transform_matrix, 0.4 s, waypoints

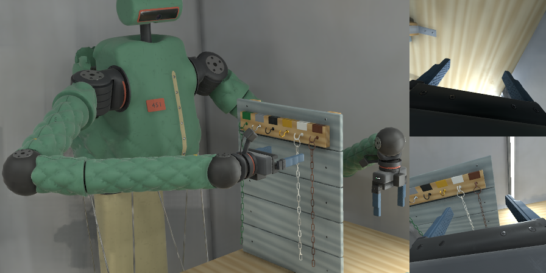R 775 -68 1231, 0 100 0, 100 0 0, 110. L 809 353 981, 0 0 -100, 0 100 0, 110. Camera 2022 -1320 1708, -76 60 -23, 63 77 -5
right matrix: 0.000 1.000 0.004 0.775 -0.001 -0.004 1.000 -0.068 1.000 0.000 0.001 1.231; gripper: 0.110
left matrix: -1.000 0.001 -0.002 0.809 0.001 1.000 0.002 0.353 0.002 0.002 -1.000 0.981; gripper: 0.110

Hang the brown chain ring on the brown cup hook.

done
